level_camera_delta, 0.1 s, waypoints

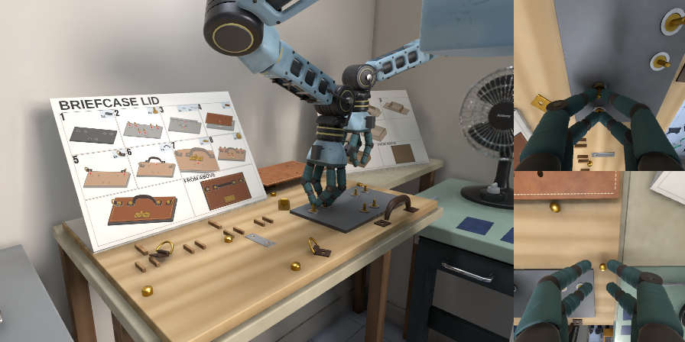R 267 220 948, 0 100 0, 75 0 67, 20, tips 19 -18 131, 19 18 131, -19 18 131, -19 -18 131. L 142 265 747, -11 99 -10, 66 0 -75, 1, tips 18 8 131, 19 -9 132, -19 -6 130, -19 5 130. Base. Camera 314, 0 26 97, 100 1 0

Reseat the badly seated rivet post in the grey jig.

R500500500501499500501t500499500i500500500m500500500r500500500 L500502500500500500499t500493497i500512495m500507496r500492496 B500500500
